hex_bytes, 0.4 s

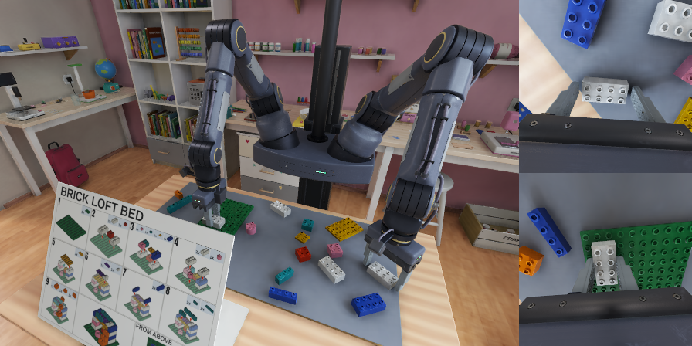R -146 523 604, 0 100 0, 40 0 92, 30. L 299 529 410, 0 100 0, -54 0 84, 77. Base. Camera 557, 0 51 86, 100 0 0

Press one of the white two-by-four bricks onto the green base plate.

7FF8047FD7FB8127FF9928017FE8028028107FFBCE800800800
